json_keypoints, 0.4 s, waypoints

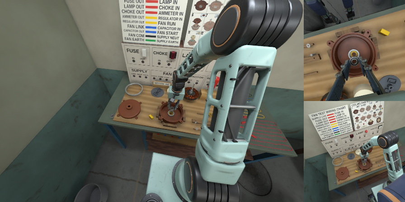R 454 82 106, 0 -1 -100, -1 100 -1, 33. Base. Camera -5 149 722, 61 12 -78, 19 -98 0
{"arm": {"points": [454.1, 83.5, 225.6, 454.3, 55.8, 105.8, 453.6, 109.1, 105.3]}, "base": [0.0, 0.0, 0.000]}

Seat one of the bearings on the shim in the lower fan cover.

{"arm": {"points": [444.7, 83.7, 203.0, 445.0, 58.2, 83.3, 444.6, 106.8, 82.8]}, "base": [0.3, 0.3, 0.001]}
